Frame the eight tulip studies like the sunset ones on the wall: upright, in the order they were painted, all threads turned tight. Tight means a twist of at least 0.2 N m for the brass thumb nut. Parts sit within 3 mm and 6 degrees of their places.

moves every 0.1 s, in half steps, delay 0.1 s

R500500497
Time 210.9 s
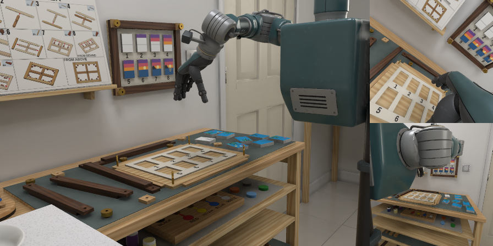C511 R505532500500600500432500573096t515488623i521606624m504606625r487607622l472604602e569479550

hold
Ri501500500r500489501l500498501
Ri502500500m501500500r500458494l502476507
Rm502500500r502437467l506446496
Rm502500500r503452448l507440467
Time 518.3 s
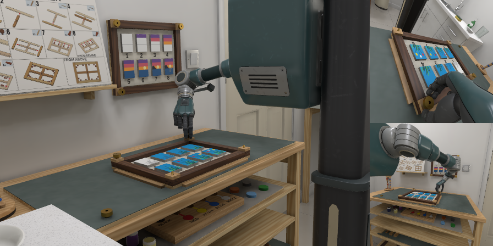C511 R503575570500600500498500400029t515525625i523569626m506568625r490540566l478539559e565505552

R502498499502476499500
hold
R502498496502500499500
hold
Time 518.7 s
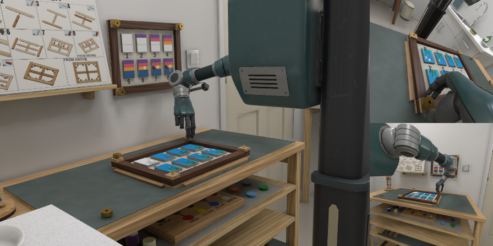C511 R503575570500600500515500401029t515525625i523569626m506568625r490540566l478539559e559504550

hold
R500500497
Rt500505499i500495499m500497500
Rt500507499i500494499m500495500
R500498497i500494500
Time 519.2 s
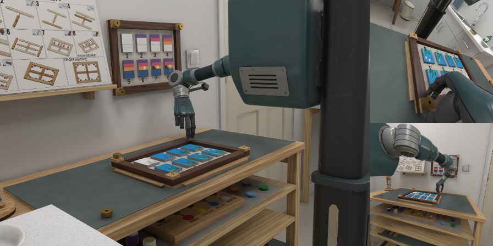C511 R503575570501600500515500401027t515526625i523567626m506568625r490540566l478539559e559504550

Rt500499500i500496500m501495500
Rt501501500i500500499m500499500
Rt501506499i500499499m500498499r500500499l501500499
Rt501511497i499497499m500497498r500500497l501500497
Rt501512497i499495499m500495498
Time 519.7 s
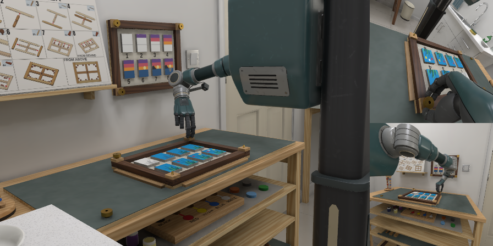C511 R503575570501600500515500401020t515529624i524564625m506564626r490540566l479539559e558504550

R502498496500508500500i499494499m500494498r500500497l501500497
R502498496500544500500r500500497e534498510
R500500497500580500500r500500497l500500498
R500498497500596500500r500500497l500500498
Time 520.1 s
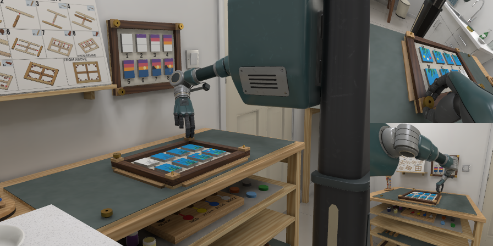C511 R503575570501600500503500400018t515530624i524563625m506564625r490540562l479539556e562504551

R500498497498600501500e600498511
R500500497500600503500r500501497l500501498
R500498497501600502500
R502498499501602502500e589478497
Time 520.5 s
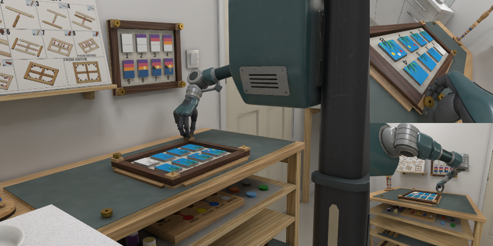C511 R503575570501600499438500422018t515530624i524563625m506564625r490540559l479540553e582503553

R502500499501598502500r500501499l500501499
R500498497500582503500e551468495
R499498498500568500500
R499500498500562500500r499501499l500501499
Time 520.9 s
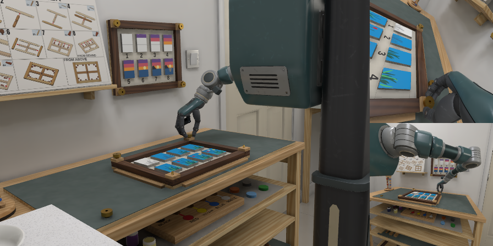C511 R503575570500600499402500478018t515530624i524564625m506564625r490541557l478541552e598498553

R500500497500558500500
R500498497500554500500e501470502
R500500497500552500500
R500500497500552500500
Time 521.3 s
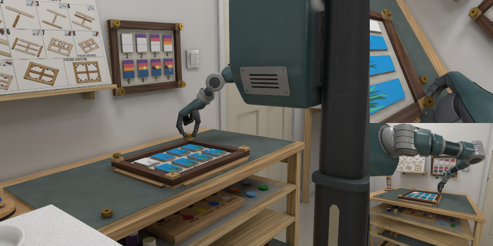C511 R503575570500600499402501519018t515530624i524563625m506563625r490542556l478542551e600491552

R500500497500560500500
R500500497500570500500
R500498497501578502500e478518504
R499498498500588500500
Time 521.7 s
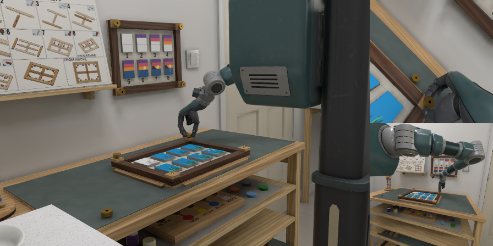C511 R503575570500600499419501558018t515530624i524563625m506564625r490542556l478542551e599493553

R499500498500596500500
R499500498500600500500e429516507
R499498498500600500500
R499498498502600499500
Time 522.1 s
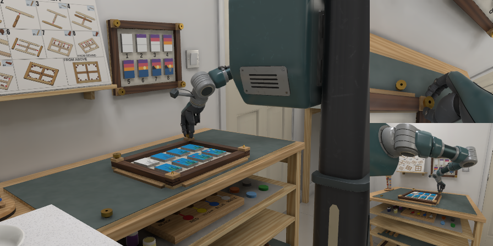C511 R503575570499600499472500596018t514530624i524563625m506564625r490542556l478542551e588497554

R500500497502598499500e418520496
R502500499499586498500
R500498497499568498500t504511497r500501500
R502498496500538500500
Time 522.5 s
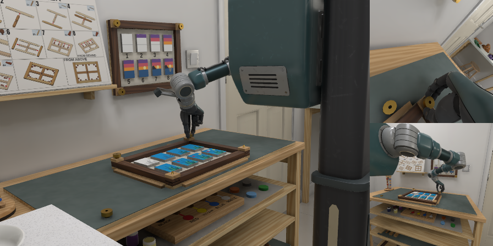C511 R502575570499600500538500592018t513530624i524563625m507564625r490542556l478542551e572501553

hold
hold
Rt506511497
Rt504507498i499497499m499496498
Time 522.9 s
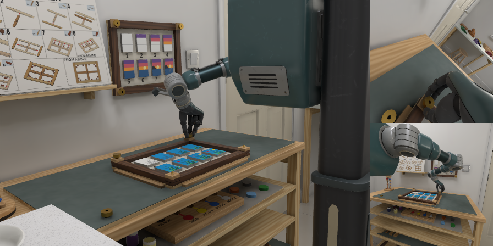C511 R503575570499600501553500585019t513530624i524563625m507564625r490543556l478542551e569502553

Rt501502500i500499500m500499500
Rt499499500i500501500m500501500
Rt499499500i500501500m500502500
Rt500498500i500502500m500502500
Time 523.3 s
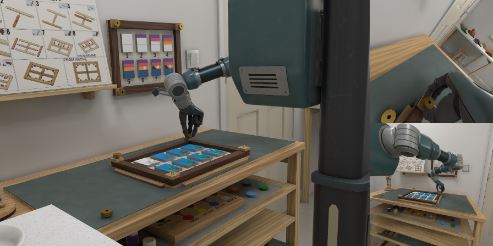C511 R503575570499600501553500585021t513528624i524564626m506565626r490543556l478542551e569502553

Rt500498500i500502500m500503500
Rt501494500i500507500m500506500r500499502l500499501
Rr500497503l501498505
Rt502497500r500498506l500499503
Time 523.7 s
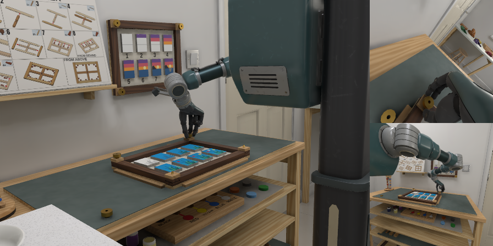C511 R503575570499600501553500585028t513525624i524568626m506569626r490542557l478542551e569502553

Rr500499504l501499505
R499496498500498500500l501499504
R498490497500490500500i499500500r500500502
R496478498500476500500r500500502l500499502
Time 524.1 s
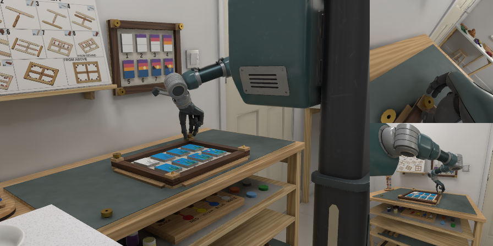C511 R503575570499600500553500585035t515522624i524572626m506572626r490540562l479540557e569502553

R492460496500458500500r500500502e528470507
R488452497500444500500r500500502l500500501e537464507
R485456496502430499500r500500502e546470506
R484470495502424499500e555476504
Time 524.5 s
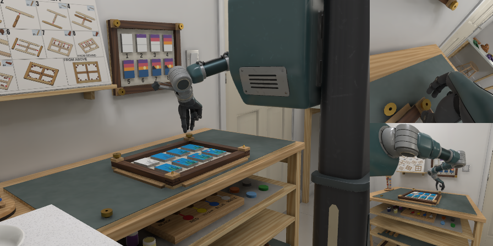C511 R501568570499600500527500596035t515522624i523572626m506572626r490540565l478539559e574497554

R484486495500420500500e558484502
R484494495500420500500e554486500
R484498495501420502500
R484500495501420502500
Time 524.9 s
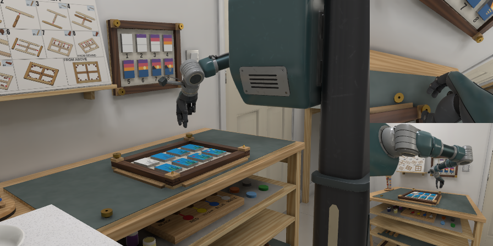C511 R497564569500600500471500596035t515522624i523572626m506572626r490540566l478539559e585493554

R482498496500420500500
R482498496500420500500
R482500496500422500500e514486499
R484502495498424501500
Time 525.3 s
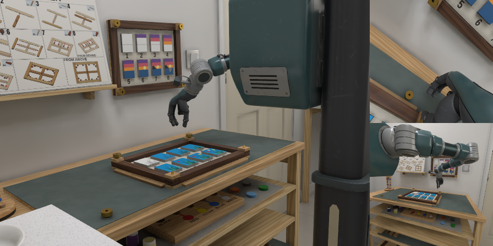C511 R494564568500600500423500564035t515522624i523572626m506572626r490540566l478539559e592492554

R485498496498430501500
R486498498501436502500
R486498495501436502500
R485498493501434502500
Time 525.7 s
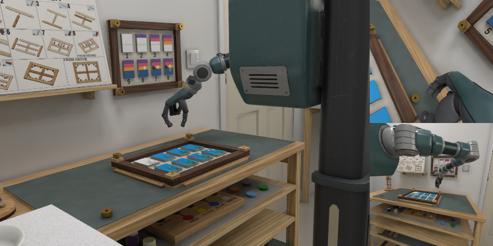C511 R490564568500600499402500519035t515522624i523572626m506572626r490540566l478539559e592490554

R485502493500432500500e468544501
R485512493500426500500e448552500
R485528493500422500500
R484542495501426502500
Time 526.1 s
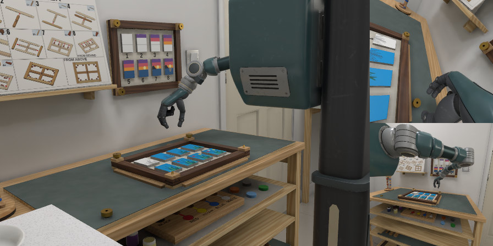C511 R487565568501600499405500470035t515522624i523572626m506572626r490540566l478539559e585498554

R485552493501438502500
R491544494503454500500
R496528495502470499500
R499510496
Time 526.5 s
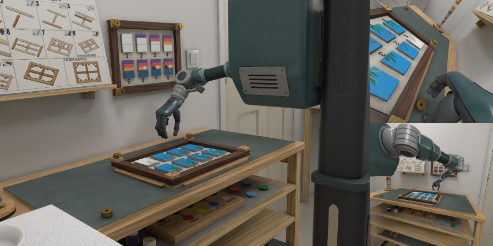C511 R484575567500600499427500431035t515522624i523572626m506572626r490540566l478539559e570507552

R500502497
hold
hold
R499504496
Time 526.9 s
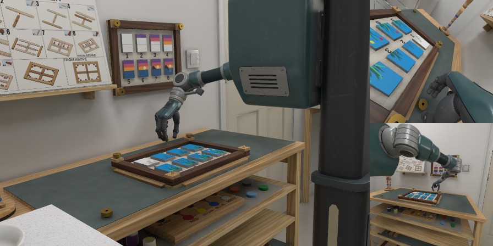C511 R484576567501600499431500427035t515522624i523572626m506572626r490540566l478539559e568508552

R499512496503500500500
R499520496
R499522496
R499522496
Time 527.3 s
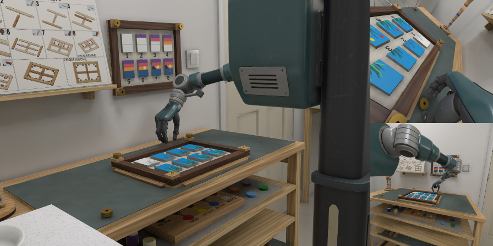C511 R484579567500600500431500427035t515522624i523572626m506572626r490540566l478539559e568509551

R502520496
R500514497
R500508497
R500504497
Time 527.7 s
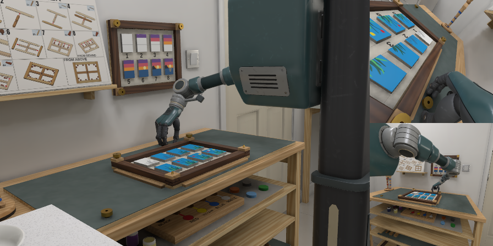C511 R484583567500600500431500427035t515522624i523572626m506572626r490540566l478539559e567511551

hold
hold
hold
Rt500505500i500494500m500495500
hold
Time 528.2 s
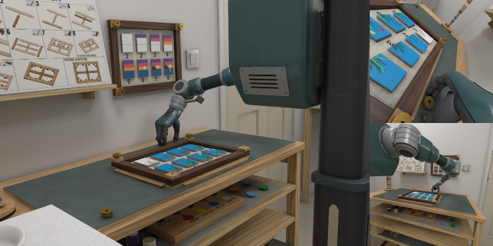C511 R484584567500600500431500427034t515522624i523572626m506572626r490540566l478539559e567512550

Rt500505500i500494500m500494500
Rt500504500i500494500m500494500
Rt500504500i500494500m500494500
Rt500499500i500499500m500494500
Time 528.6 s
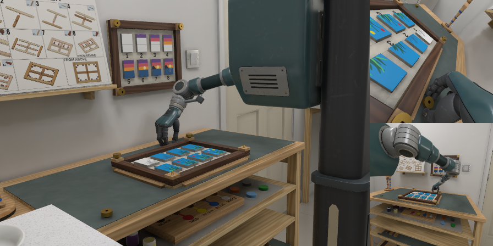C511 R484584567500600500431500427021t515527625i524564626m506564626r490540566l478539559e567512550

Rt501503499i500497499m500499499
Rt501509498i500496498m500498498r500501499l501500499
Rt501511497i500495498r500500497l501500497
Rr500500497
